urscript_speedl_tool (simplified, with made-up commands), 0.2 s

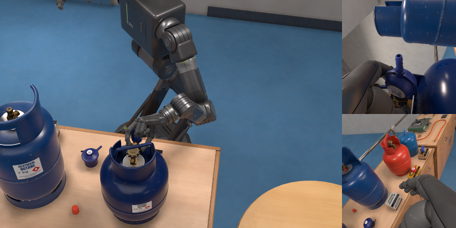R -341 1117 1506, 22 60 -76, -97 18 -14, 96, tips 15 -12 123, 21 106 124, 4 106 125, -13 107 122, -28 104 102. L -84 1326 982, -34 47 -82, 86 50 -7, 38, tips 15 -20 124, 24 -73 125, 6 -73 125, -10 -41 64, -22 -40 57. Camera 1621, 2 76 65, 100 -3 0

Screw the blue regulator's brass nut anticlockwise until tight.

right: speedl(in_tool([0.000, 0.000, 0.000, 0.00, 0.00, 0.00]), a=5)
right: rq_move(0)
right: set_thumb([0.000, 0.000, 0.000])
right: set_index([0.000, 0.000, 0.000])
right: set_middle([0.000, 0.000, 0.000])
right: set_ring([0.000, 0.000, 0.000])
right: set_little([0.000, 0.000, 0.000])
left: speedl(in_tool([0.002, -0.006, -0.003, -0.66, -0.01, 1.02]), a=5)
left: rq_move(155)
left: set_thumb([0.000, 0.000, 0.000])
left: set_index([0.000, 0.000, 0.000])
left: set_middle([0.000, 0.000, 0.000])
left: set_ring([0.000, 0.001, 0.006])
left: set_little([-0.002, -0.001, 0.007])
